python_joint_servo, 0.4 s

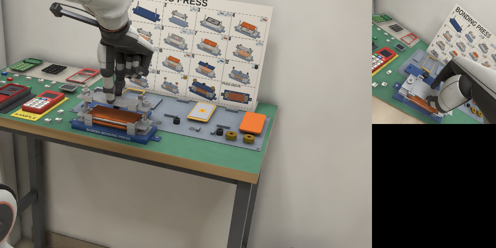R joints 7 -13 118 1 46 -28, 553 -5 101, 0 5 -100, 100 4 0, 12, tips 21 43 177, 22 89 179, 9 64 89, -14 61 80, -31 59 72. Torso joints 309. Base. Camera -388 -464 523, 87 25 -43, 32 -94 9
arm.servo_j([0.124, -0.230, 2.062, 0.010, 0.799, -0.483])
arm.gripper.move(0.012)
arm.move_thumb(0.021, 0.043, 0.177)
arm.move_index(0.022, 0.089, 0.179)
arm.move_middle(0.009, 0.064, 0.089)
arm.move_ring(-0.014, 0.061, 0.080)
arm.move_little(-0.031, 0.059, 0.072)
torso.move(0.309)
base.move(0.000, 0.000, 0.000)

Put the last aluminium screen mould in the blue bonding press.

arm.servo_j([0.124, -0.227, 2.070, 0.017, 0.786, -0.484])
arm.gripper.move(0.000)
arm.move_thumb(0.024, 0.074, 0.167)
arm.move_index(0.026, 0.060, 0.169)
arm.move_middle(0.009, 0.063, 0.090)
arm.move_ring(-0.015, 0.061, 0.080)
arm.move_little(-0.030, 0.058, 0.073)
